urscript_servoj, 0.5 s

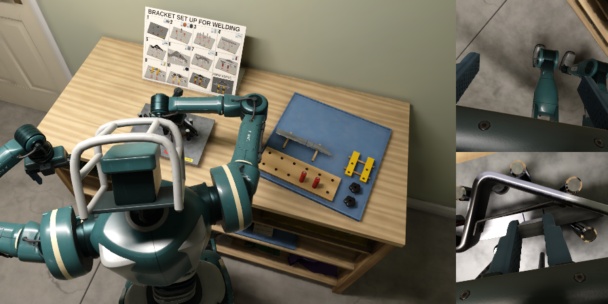R joints 89 32 -92 104 -112 93 105, 500 -138 86, 31 -20 -93, -55 -84 -1, 24. L joints 101 69 -88 127 -79 98 -121, 347 269 156, 0 0 -100, 0 -100 0, 110. Torso joints 370. Base. Camera -363 -70 1200, 52 -17 -84, -29 -96 1
servoj([1.5550, 0.5559, -1.6007, 1.8137, -1.9597, 1.6314, 1.8355]) # right
rq_move(199) # right
servoj([1.7692, 1.2115, -1.5372, 2.2195, -1.3815, 1.7024, -2.1200]) # left
rq_move(0) # left
set_torso([0.370])
set_base([0.000, 0.000, 0.0000])

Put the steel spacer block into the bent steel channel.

servoj([1.5314, 0.5537, -1.6148, 1.8084, -1.9861, 1.6120, 1.8418]) # right
rq_move(255) # right
